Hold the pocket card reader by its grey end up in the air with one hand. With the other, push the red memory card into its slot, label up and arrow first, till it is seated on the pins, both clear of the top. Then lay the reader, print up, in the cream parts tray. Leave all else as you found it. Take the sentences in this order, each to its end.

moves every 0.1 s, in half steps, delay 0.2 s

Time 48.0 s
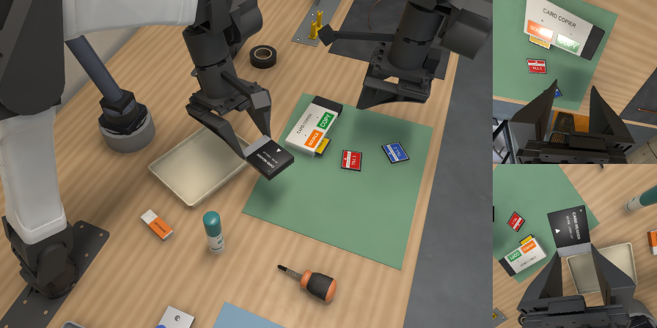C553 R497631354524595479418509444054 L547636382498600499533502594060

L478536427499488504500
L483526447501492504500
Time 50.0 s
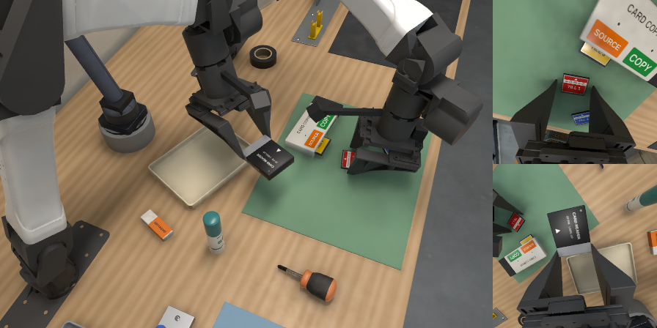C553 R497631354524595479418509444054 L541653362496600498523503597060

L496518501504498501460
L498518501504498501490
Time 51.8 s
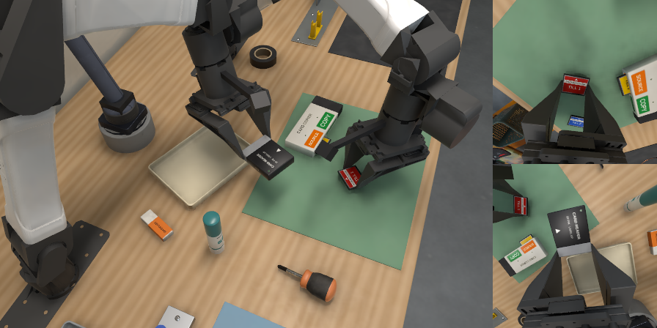C553 R497631354524595479418509444054 L539650349496600494463504593042

L492534491501484504500
L493532496
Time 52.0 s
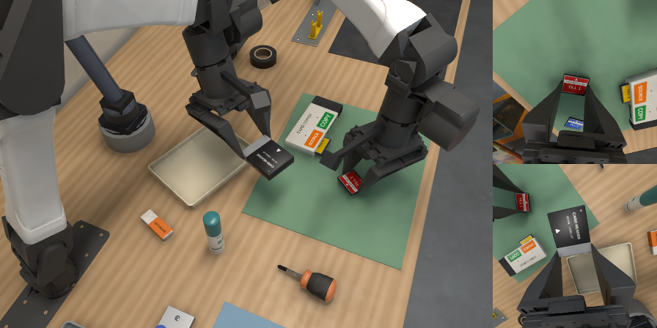C553 R497631354524595479418509444054 L539650347496600493453505588042

L493526496501498502518
hold
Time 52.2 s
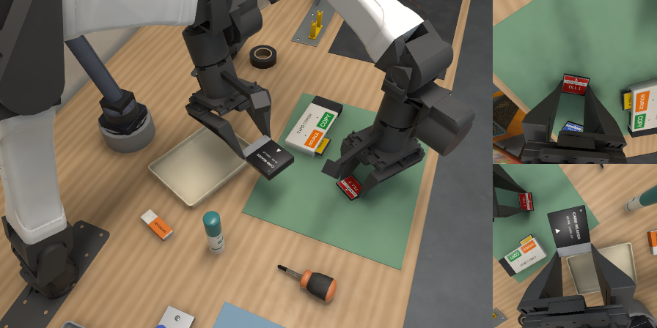C553 R497631354524595479418509444054 L539653347496600493448504586042

hold
L486528510
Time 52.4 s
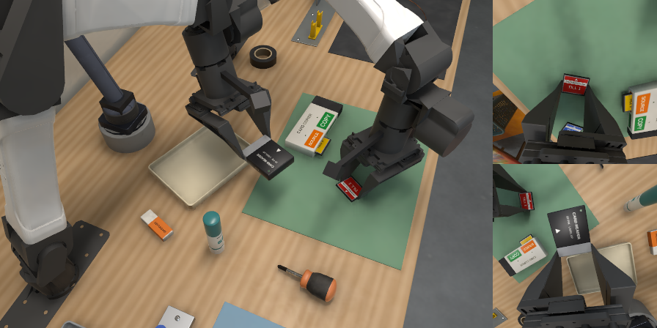C553 R497631354524595479418509444054 L539653346496600493448504585042

L488526511
L494518513506498508500
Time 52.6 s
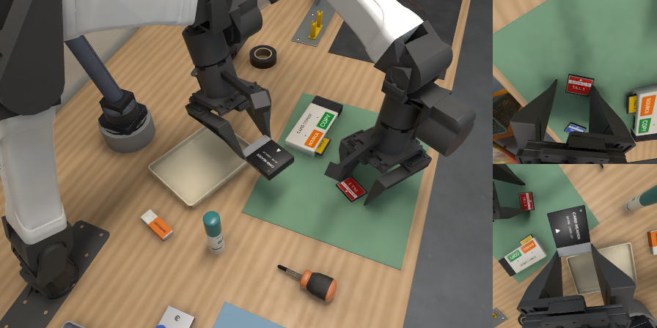C553 R497631354524595479418509444054 L539652345497599490448507585060

L502506515503498511500
L502500513499500518500
L508496509491500522500
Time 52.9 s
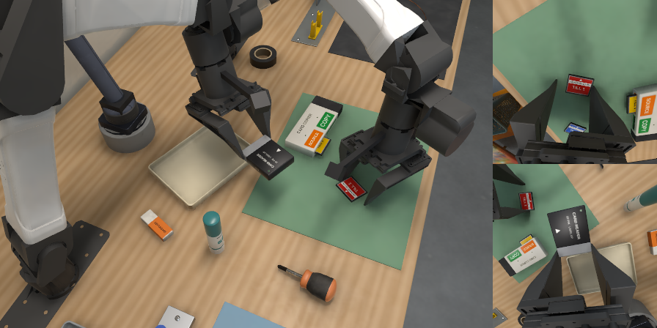C553 R497631354524595479418509444054 L540652345497599490447507585060

L513492506486500527500
L513490506480500532500
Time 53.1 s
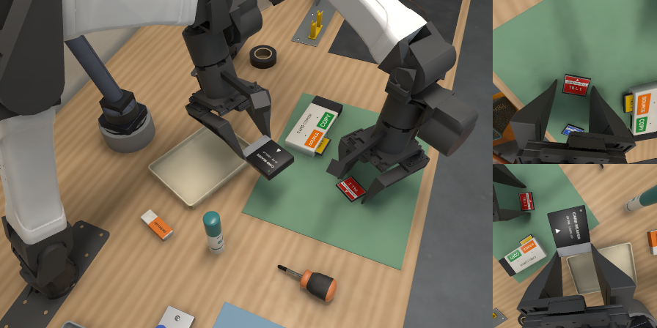C553 R497631354524595479418509444054 L539653346491599490447504585060

L509494505479502535500
L507498504479502535500
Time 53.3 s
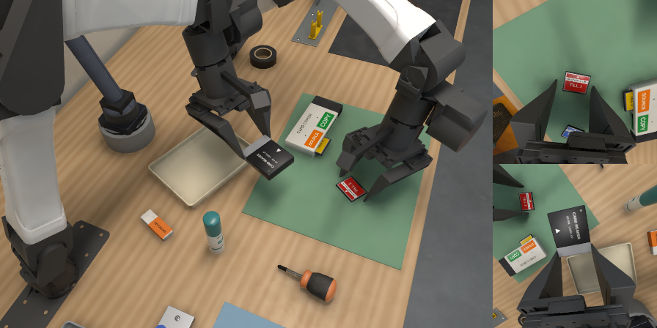C553 R497631354524595479418509444054 L540652347484598485447504584060

L505502504481502534500
L505502504484502531500
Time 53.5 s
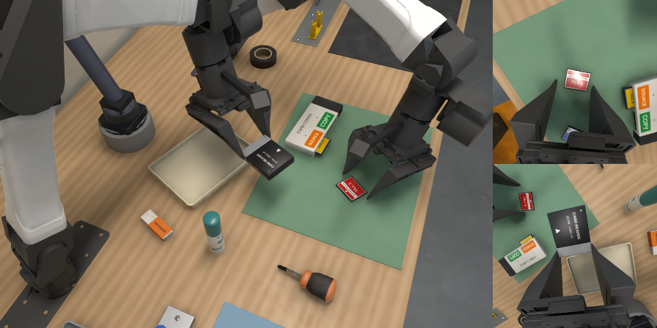C553 R497631354524595479418509444054 L541651347474594479447504584060

L505502504486502525500
L505500504490500520500
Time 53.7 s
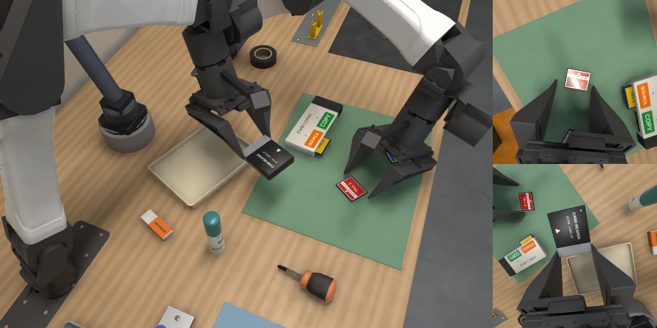C553 R497631354524595479418509444054 L541651348465590474447504585060

hold
hold
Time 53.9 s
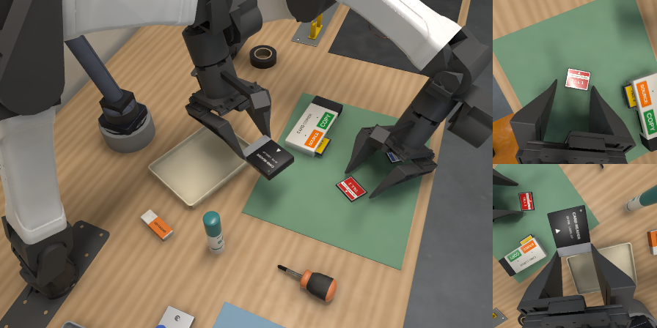C553 R497631354524595479418509444054 L542650348459587471447504585060

hold
hold
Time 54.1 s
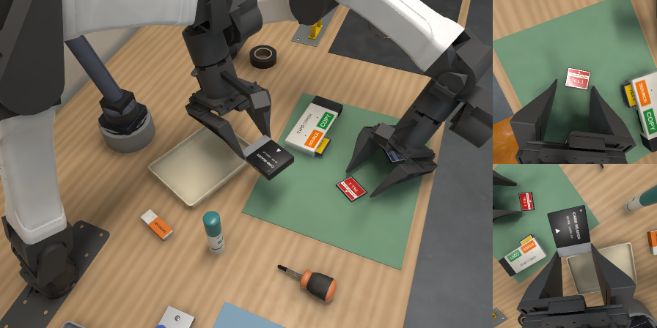C553 R497631354524595479418509444054 L542650348457585469446504584060

L494498500498502501494
L485492502496504501500
L484506506498504501500
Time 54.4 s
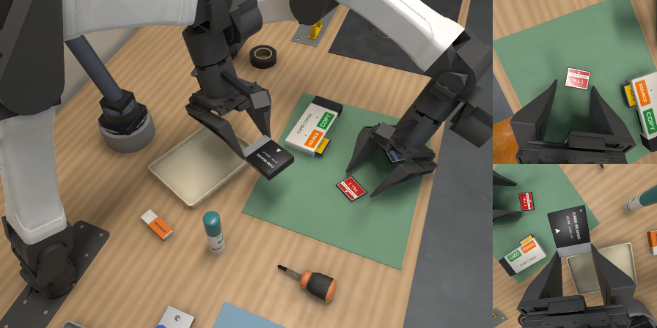C553 R497631354524595479418509444054 L542650348457585469447504584060

L486518506501504504500
L493518502
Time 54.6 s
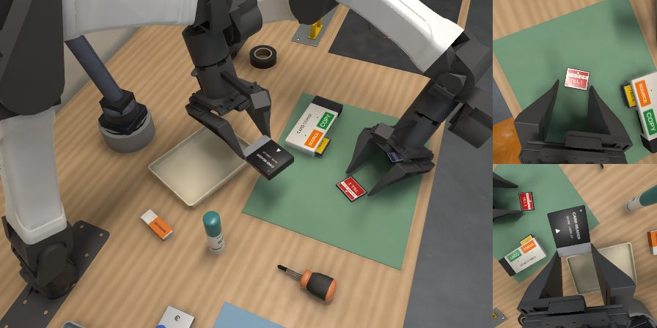C553 R497631354524595479418509444054 L541651348456585469447503585054

L496520499
L494520498
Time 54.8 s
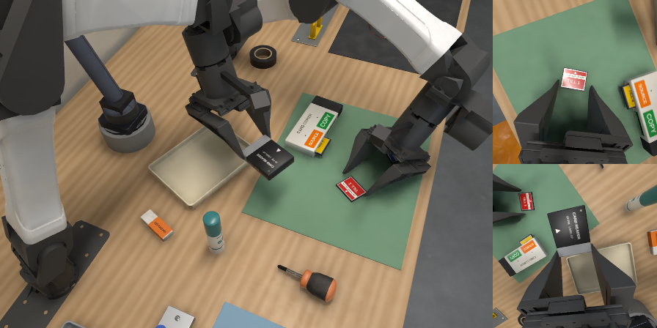C553 R497631354524595479418509444054 L540652349455584470448503585054

hold
L494520500
hold
L494516500
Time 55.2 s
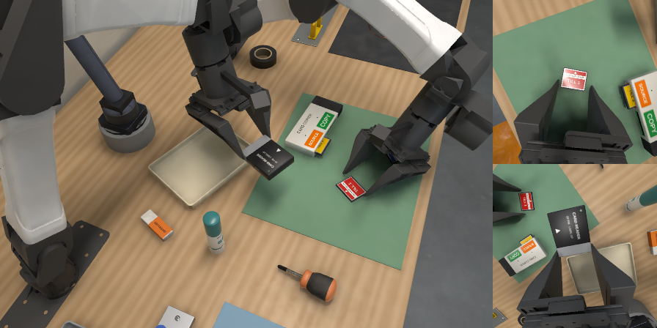C553 R497631354524595479418509444054 L540652349455584469448503585054

L497492497499502498500
L501472496497502495500
L507478498499500496500
L514494502503498497500
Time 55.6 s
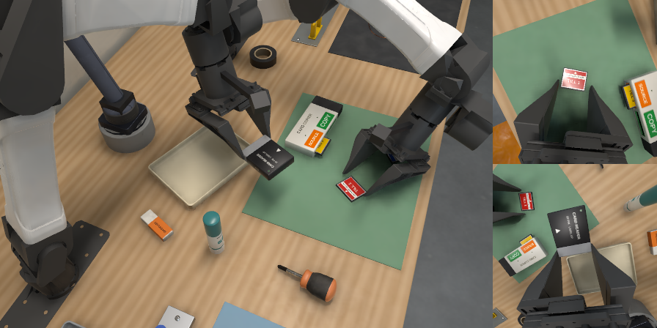C553 R497631354524595479418509444054 L540652349455584469448503585054

L512506502
L506516502502498499500
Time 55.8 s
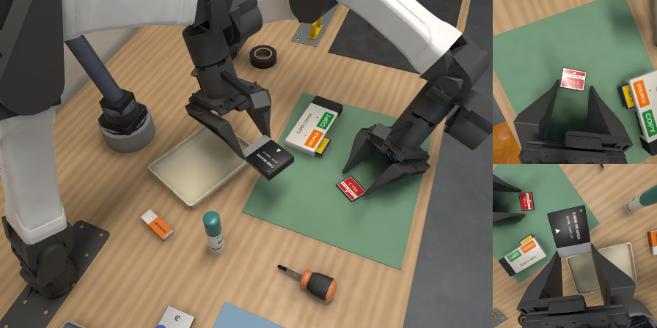C553 R497631354524595479418509444054 L540651349455584470448502585054

L503526503
L501530504
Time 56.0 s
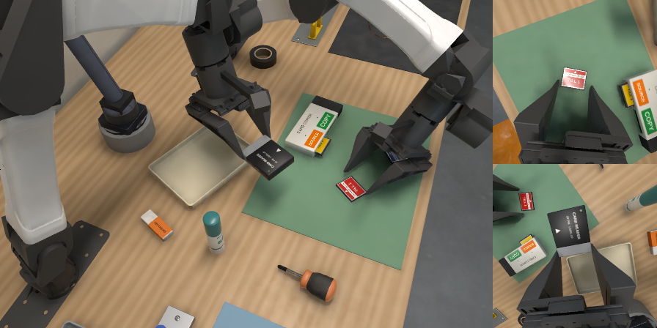C553 R497631354524595479418509444054 L541651349456584470447502585054

L498528506
L500524506
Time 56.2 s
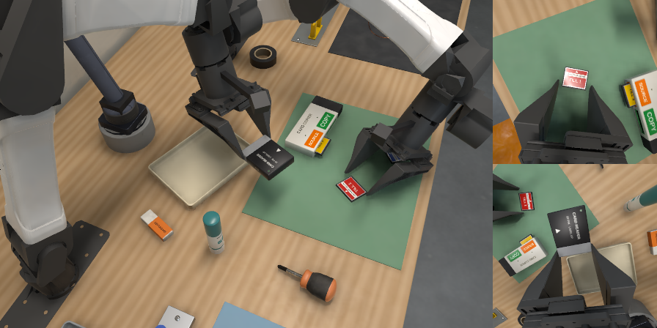C553 R497631354524595479418509444054 L541652349456585469447503585054

hold
hold
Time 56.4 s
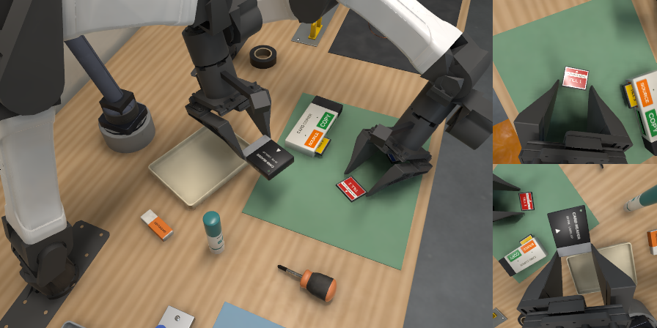C553 R497631354524595479418509444054 L541652349456585469447504585054

L500524506504500501460
L500524506504500501460
L499524504504500501460
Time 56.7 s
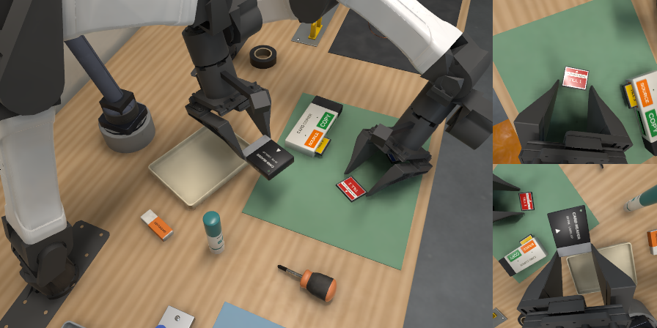C553 R497631354524595479418509444054 L541652349456584469447504585054

L501524504504500501490
L505508506502498499490
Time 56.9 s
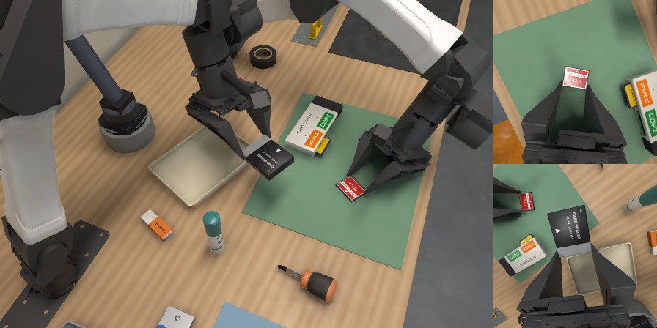C553 R497631354524595479418509444054 L541652349456584469447503585042

L508478502499498496490
L506458502497498495500
L500444506499496496500
L492440506
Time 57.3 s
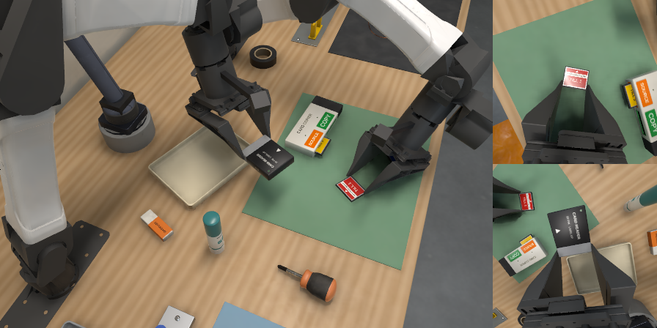C553 R497631354524595479418509444054 L541652349456584469447503584042

L484442506497498495500
L478452510497498495500
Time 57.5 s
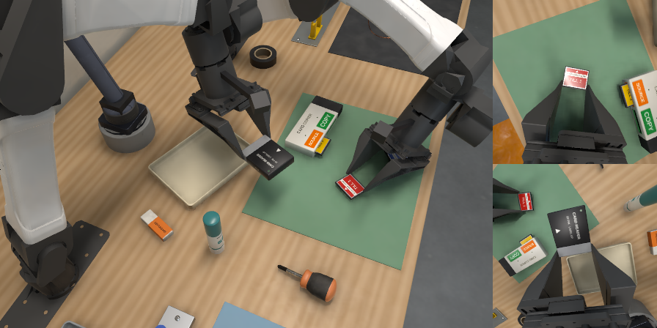C553 R497631354524595479418509444054 L541649350456584469446503584042

L475464513497498495500
L470470516
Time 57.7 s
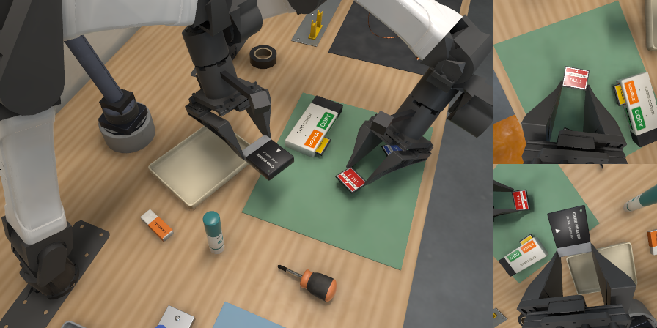C553 R497631354524595479418509444054 L540645350457585468446504584042

L465470519497496495500
L462466522497494495500
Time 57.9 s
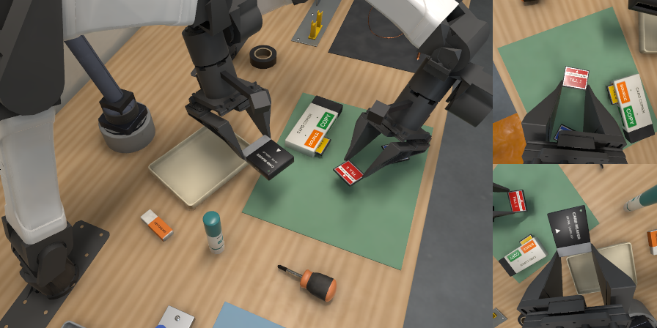C553 R497631354524595479418509444054 L538642351458585467445505584042

L458460527496492493500
L455456532496492493500
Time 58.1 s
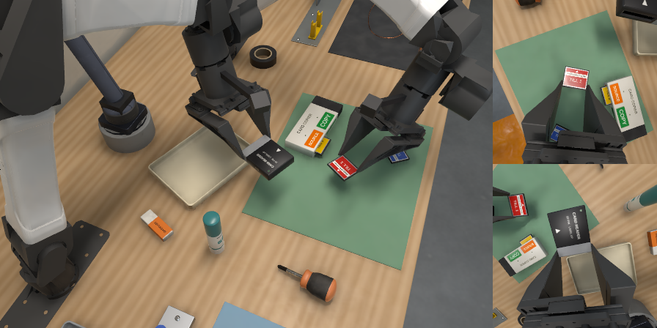C553 R497631354524595479418509444054 L535640352459585467445506583042

L448454534496492493500
L442456533498492493500
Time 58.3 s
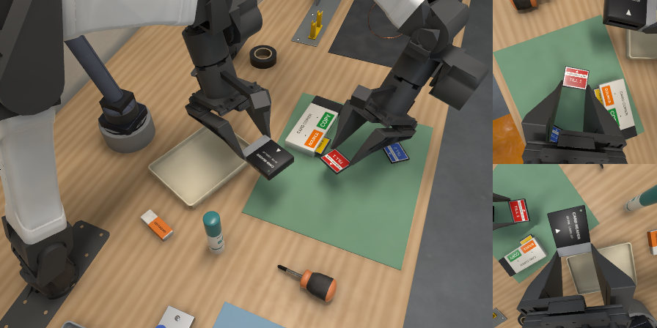C553 R497631354524595479418509444054 L532637355460585465443507582042

L440462526497492495500
L445472515497492495500
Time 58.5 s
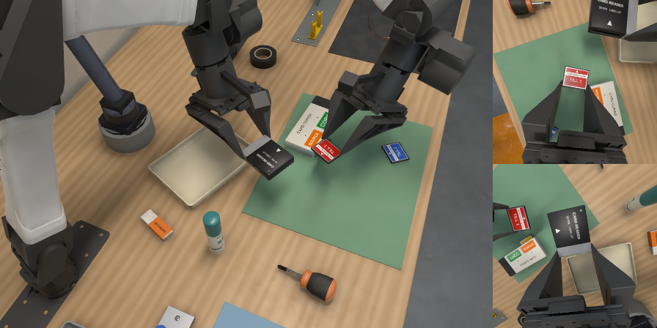C553 R497631354524595479418509444054 L528633357463585463441509580042

L458484502
L472490496
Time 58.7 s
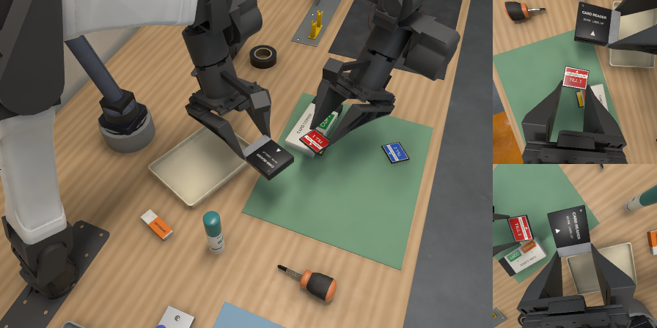C553 R497631354524595479418509444054 L523630360465586462440510579042

L485494495
hold
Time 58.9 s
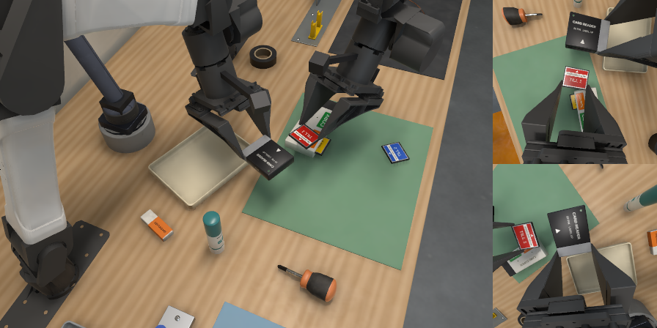C553 R497631354524595479418509444054 L519629360466586461438511578042

hold
hold
